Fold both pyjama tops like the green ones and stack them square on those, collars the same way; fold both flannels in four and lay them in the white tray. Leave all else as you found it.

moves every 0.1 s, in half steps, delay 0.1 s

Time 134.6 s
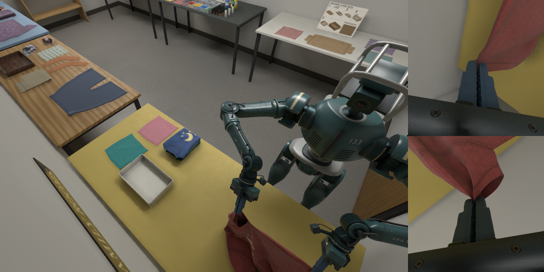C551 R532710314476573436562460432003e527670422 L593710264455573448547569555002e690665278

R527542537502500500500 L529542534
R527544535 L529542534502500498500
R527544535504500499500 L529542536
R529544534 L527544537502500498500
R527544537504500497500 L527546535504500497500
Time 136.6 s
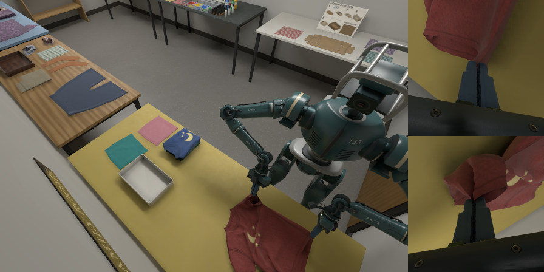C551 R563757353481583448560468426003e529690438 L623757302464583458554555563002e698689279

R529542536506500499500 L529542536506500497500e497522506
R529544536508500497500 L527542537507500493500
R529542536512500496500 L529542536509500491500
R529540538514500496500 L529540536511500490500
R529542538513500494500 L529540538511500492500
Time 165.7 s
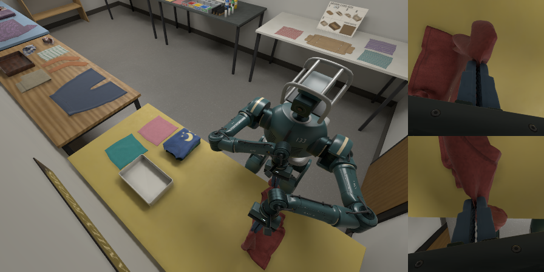C551 R579724350503596473417518553005e513693395 L547724301476594476417493555003e634686303

R466540529509500509500e477490525 L464540529511502505500
R465540527511502509500 L464542529511502505500
R465542527511502509500 L463542527511504505500
R465542527511502507500 L463542527509504505500
R466542529511502507500 L466540529509502505500
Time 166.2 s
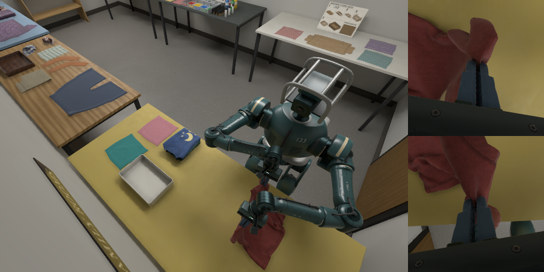C551 R570736358495598482416506555005e507694402 L537736309472595487419484556003e626693304

R465542527511502507500 L466540529509502505500
R465540527511502507500 L464542529509502505500
R464542529513502506500 L464542529509502505500
R463542527511500505500 L466540529509502505500
R465540527511500505500 L466540529511502505500
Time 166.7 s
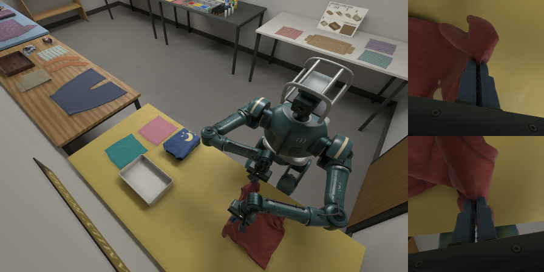C551 R560747365489599493417495556005e502699408 L528747317468595495421476556003e619700307

R468540529511502507500 L464542529511502505500
R466542529511502507500 L464542529509502505500e476524517
R463542527511502507500 L466540529509502507500e476520515
R465542527511502507500e489510522 L466540529509502507500
R465542527511502507500 L464542529509502505500
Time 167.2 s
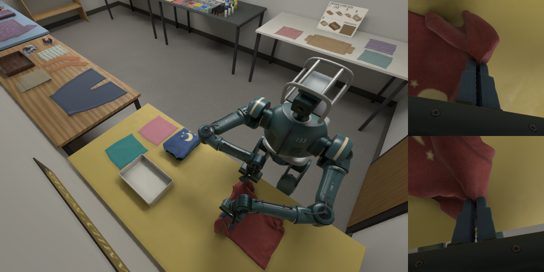C551 R551758373484599503418485556005e498704415 L518758324464593505423468555003e612707312

R465538527511502507500 L466540529509502505500
R473532524509500505500 L473534524508502503500
R480522517506500503500 L480522515506502503500
R491512507 L489510508
hold
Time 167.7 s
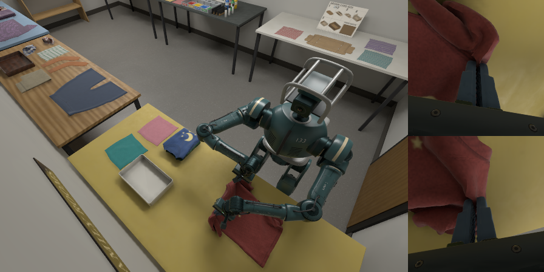C551 R543768380480597512420477555005e496707420 L510768331462592512425461554003e606714317

R500500500
hold
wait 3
R498508502 L498506502
R495516505500500498500 L494514503498500498500
R491524507497500496500 L491524507497500494500
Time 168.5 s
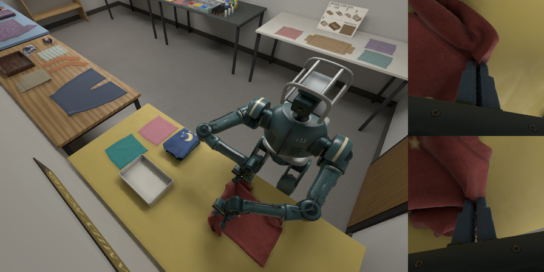C551 R543769380479597512420476555005e496708421 L510769331461591512425461554003e606714318

R487528508495500495500 L487528510497500492500
R485530510495500493500 L485530512495500495500
R484528512497500492500 L484528512495500495500
R482526513497500494500 L482526513495500495500
R480526515495500495500 L480526513495500495500
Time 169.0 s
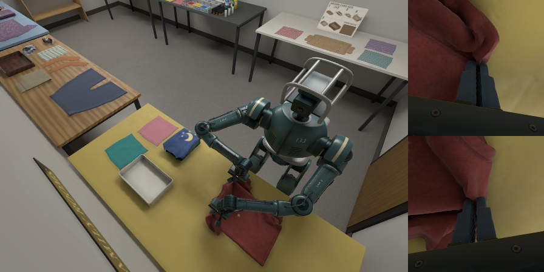C551 R539776382485598509419482556005e494711429 L506776334467594509423467555003e599716325

R478522515495500493500 L478522515495500495500
R476516517495500493500 L476516519495500495500
R474510520495500493500 L474510520495500497500
R474506520497500494500 L474506520
R478502515497500496500 L478502517
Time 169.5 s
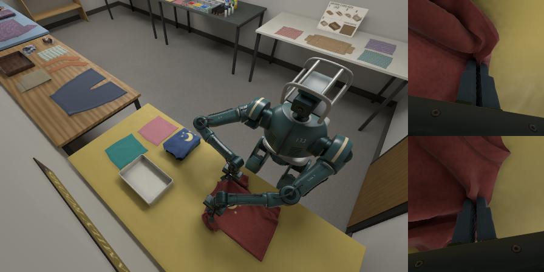C551 R534781387491600505418490556005e491713441 L500781338471596505422473556003e590717337

R484502512 L484502512
R491500507500500498500
R496500503
hold
hold
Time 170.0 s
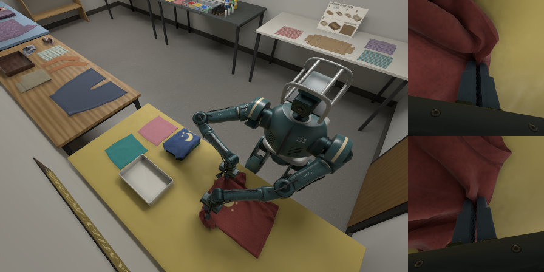C551 R530781390494600504418493556005e491712448 L497781341471596505422473556003e587717343

R500500500500500500529 L500502500500500500531
hold
hold
hold
hold
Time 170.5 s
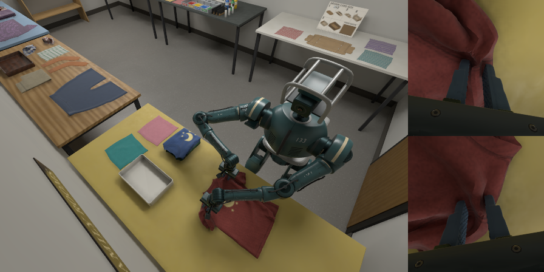C551 R530781390494600504418493556029e491712448 L497781341471596505422473556024e587716343

hold
hold
hold
R502476498 L508488497500498498503
R502452498500500498505e495474505 L516466496499500494505
R502444498497494496500e497470506 L525450493499508494500
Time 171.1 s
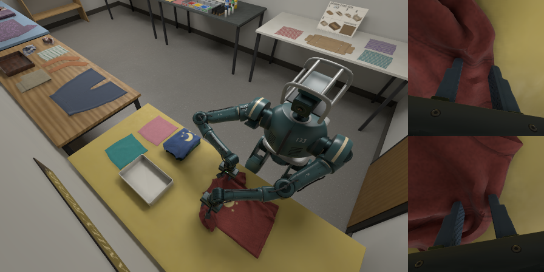C551 R530780390494600504418493556034e491711448 L497780341472596505421474556036e587716341

R502448500497486496500e497472508 L535446491497516494500
R498458502500480498500 L548452485495524493500
R494468503500474498500 L558458480493530493500e540474440
R491476505500470498500 L567466477493532495500e552476434
R487480508502470498503 L575470474493534495504
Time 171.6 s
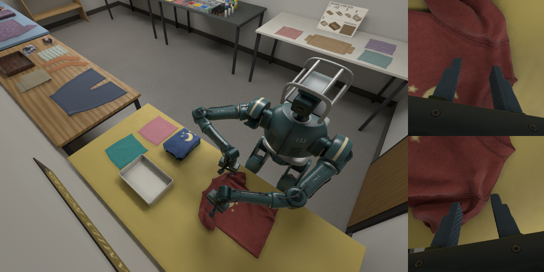C551 R530767390496600501410496544039e490704450 L508767338478597505430481569038e595709328

R485482510502472498500 L579472471493534495500
R485484510500472498500 L585474470493534493500
R485486510500470498500 L589478470493534493500
R483488510500470498503 L588480468493534493500e570482454
R481490511500472498500 L590482468493534493500e575480458
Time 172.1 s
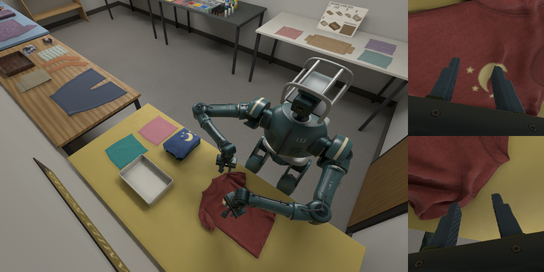C551 R526762392498600501402498517042e490702457 L530759330484599504455489588042e612705312

R483490510500472498500 L590484468495534493503
R485490508500470498500e502488518 L588488468495534493500
R485490508500470498500 L587490470493534495500
R485490508500470500500 L583492473493534495500
R487490506500468500503 L579494475495532495500
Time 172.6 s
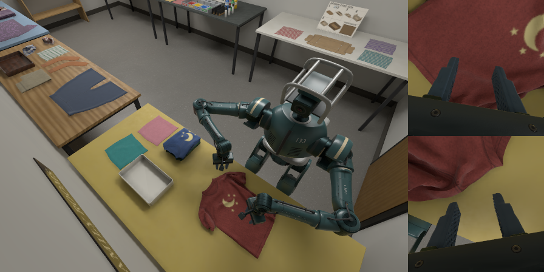C551 R521759395500600500401500489045e490700463 L554755322490599502484496599045e632701302

R488490504500466500500 L575494476497530494500
R489490506500466500500 L575494476499530494503
R489490506500466500500 L576494478499530496500
R489492506500466500500 L576496480497528496500
R488492504500466500500 L576498480497528496500e573492502
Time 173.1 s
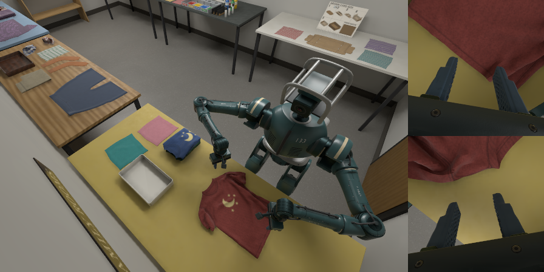C551 R518757396500600500409500459046e491699466 L575753315494600502513499599048e652701299

R488492504500466500500 L576496480497530494500e571486504
R488492504500466502500 L576496480497530494500
R489494506500466502500 L576498482499528496500
R490494503500466500500 L576498482499528496500
R490496503502468500503 L575498484497528496500
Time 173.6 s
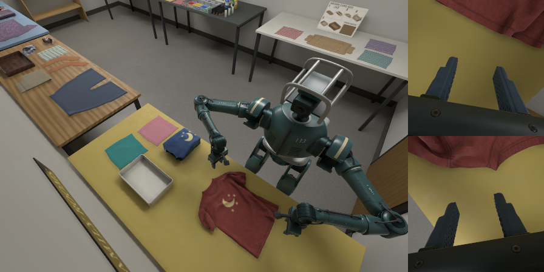C551 R515755397500600500427500432048e492699469 L596752310497600501540500592048e672699301

R492498503502474500500 L559500486497524496500
R494498503500480500500 L541500490499516496500
L522500495500508498500
R498500500500496500500
R500500500
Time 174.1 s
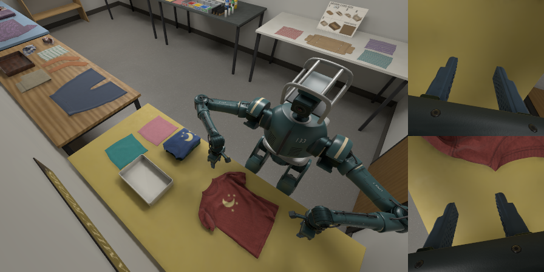C551 R513754398500600500443500418051e492699470 L609752306499600500556501583048e685699305

hold
hold
hold
R496502484 L489504495
R487504465500502500500 L475508493500502500500
R481508446e489498451 L460514489
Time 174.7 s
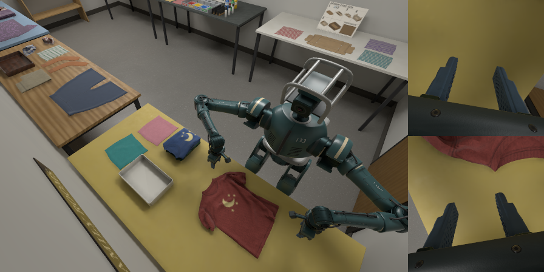C551 R513754397500600500443500417051e491699469 L609752306499600500556501583048e684699305

R477512433500502500500e492496439 L450518487500502500500
R474516429 L446524485500502500500
R474520431498502500500 L446526487500502500500
R477524433498502500500 L446528487500502500500
R477526435498502500500 L446532487500502500500
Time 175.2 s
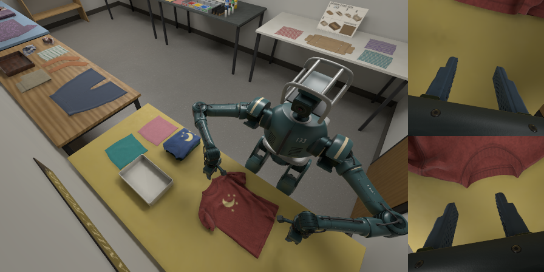C551 R506758380500600500442500419051e489699453 L596758303500600500558500582048e671701301

R479530438500502500500 L446534489500502500500
R480532440500502500500 L448536489500502500500
R482534442 L448538489
R482538444498502502500 L448542491
R485546446e513516448 L448548491e446516503
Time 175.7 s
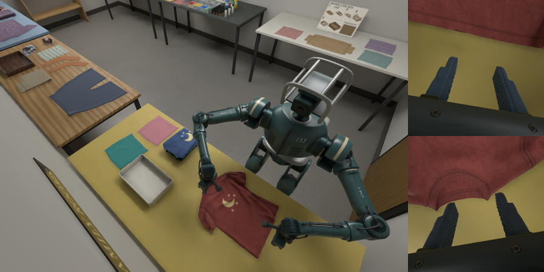C551 R501766363501600501441501419051e491703437 L581767300501600500559499581048e655706299

R487550449e515516449 L450550491
R490544459 L459544493
R494534473 L471532496
R496516486 L486516498
R499504494
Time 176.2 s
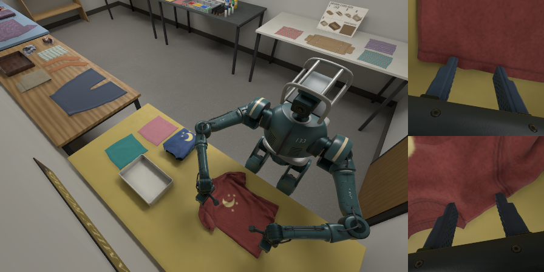C551 R497778351500600500440500420051e495708425 L569779298501600500559499581048e643711301

hold
L500498500
hold
L500500500500502500500
R500504502 L500502500
R498510502 L500506500
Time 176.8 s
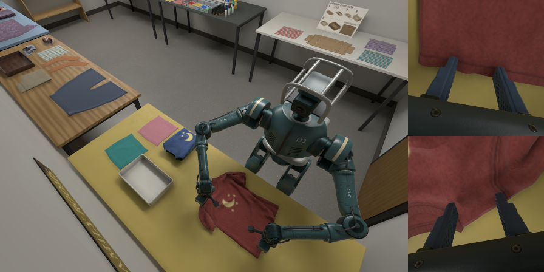C551 R497778350500600500440500420051e495709424 L569780298500600500559500580048e642711301

R498516500 L498510500
R498518500 L498510500
R500514502 L500508500
R500506500500500500497
hold
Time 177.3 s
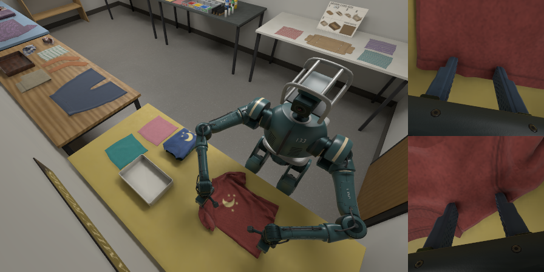C551 R497782351500600500440500420051e495710424 L569782298501600500560500580048e642712301

R500500500
hold
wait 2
R500502500500500500503
R500504500 L500504500
R500506500500500500497 L500506500
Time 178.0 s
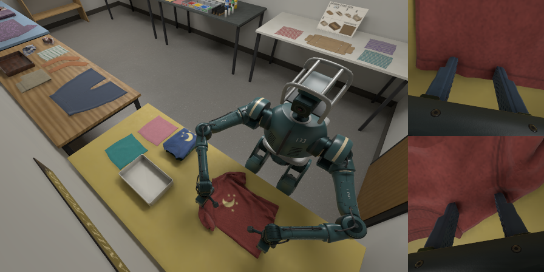C551 R497782351500600500440500420051e495711424 L569782298501600500560500580048e642712301

R500506500 L500508502
R500508500500500500497 L500508502500500500496
R500508498
R500510498 L500508500
hold
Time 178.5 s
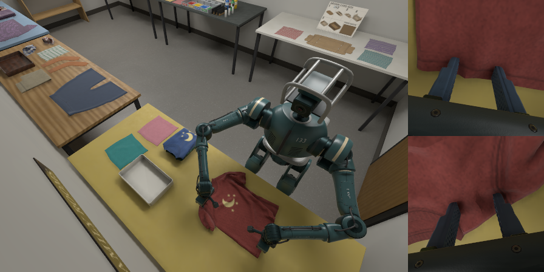C551 R497783351500600500440499420045e495711424 L569782298500600500560500580045e642712301

R500508500500500500494 L500508500502500500495
hold
hold
hold
R498508500500500500495 L500508500500500500494
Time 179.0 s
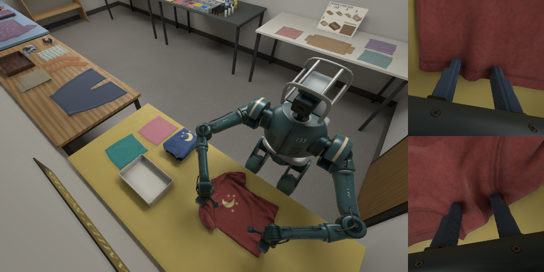C551 R497783351500600500440499420040e495711424 L569782298500600500560500580040e642713301

hold
hold
hold
R500506502500500500494 L502508500500500500495
hold
R498508500
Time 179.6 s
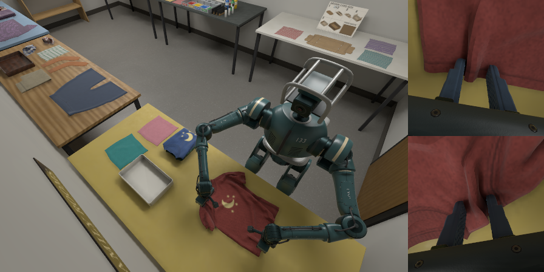C551 R497783351500600499440499420029e495711424 L569782298500600500560500580029e642713301

hold
R500508500502500500495 L500508500502500498494
hold
L500508500500500500500
hold
R500508500500500500495 L500508500500500500495
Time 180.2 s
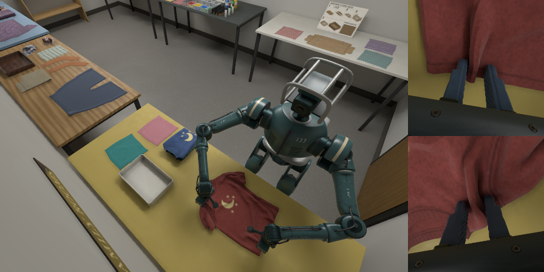C551 R497783351500600500440500420024e495711424 L569782298500600500560500580024e642713301

hold
hold
hold
R500508502500500500494 L500508500502500500495
hold
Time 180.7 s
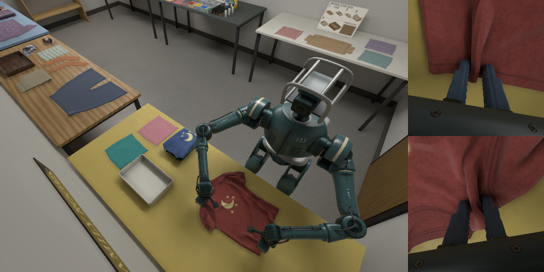C551 R497783350500600500440500420015e495711424 L569782298500600500560500580015e642713301

hold
hold
R500510500502500500493 L502510500500500498493
R500510500502500500493 L502508500500500498493
R500508502 L500508500500500500500
hold
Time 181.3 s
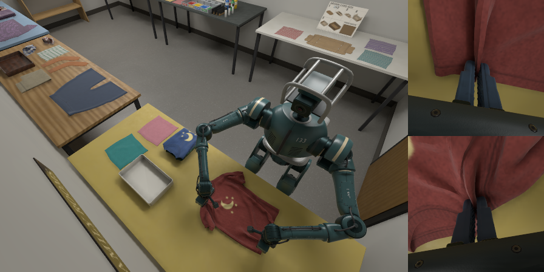C551 R497783350499600500440500420005e495711423 L569782298500600500560500580006e642713301

hold
hold
hold
R500510502
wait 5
R498508502
hold
hold
R500510502
hold
hold
hold
hold
R500508502
hold
hold
hold
hold
R498510502
hold
hold
hold
R500508502
hold
hold
hold
R498510502
hold
hold
hold
R500508502
hold
hold
hold
hold
R500510502
hold
hold
hold
hold
R498508502
hold
hold
R500510502
hold
hold
hold
hold
R500496502 L502496500
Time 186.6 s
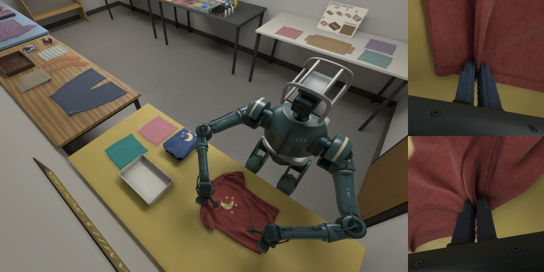C551 R497783350499600500440499420005e495711424 L569782298500600500560500580006e642713301

R501482504 L504484499
R501462506500500498500 L504466501500500500495
R503448508 L504450501
R503442508498500500500 L504446501498502500500
R505442507498500502500 L504446501498502502500
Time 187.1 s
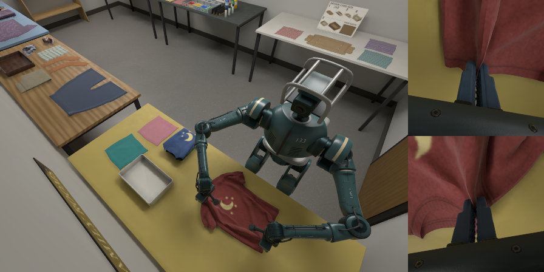C551 R498774352500600500440500420005e494708426 L570774298500600500560500580004e644710300

R505444507496502503500 L505444503496502503500
R505444507496502503500e494470513 L506444503496502503500
R505444509497500505500e494470515 L505444505496502503500
R507444509497502505500e494470515 L505444503496500503500
R507444507496502503500e497484505 L506444503496500503500e512472498
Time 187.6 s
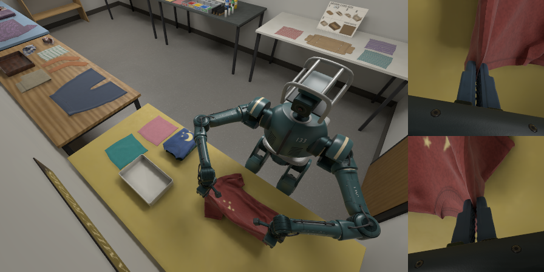C551 R499759354497600496439495421005e492701430 L571759299497600496561505579004e647703299

R505442507496502503500e498476512 L505442503497502505500e506480499
R505444507496502503500e499480506 L502442502495502505500e508472499
R505444505494502503500e498476512 L500444500494502503500
R505444505495502505500e499472508 L500442498494502503500
R503444506495502505500e500468512 L500444500495502505500
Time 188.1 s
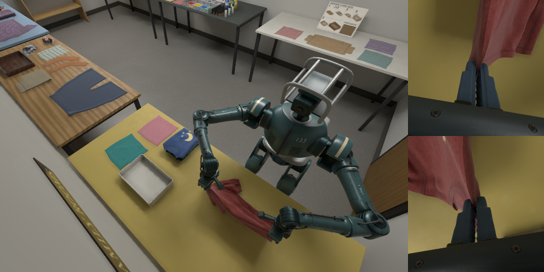C551 R500743356494599492438490422005e491695434 L572743299494599492562510578004e650695299

R505444505496502503500e501474508 L500444498495502505500
R505442503495502505500 L500442498495502505500
R505442503495502505500 L498444498494502503500
R503442504495502505500 L500444498494502503500
R502444502494500503500 L500444498495502505500
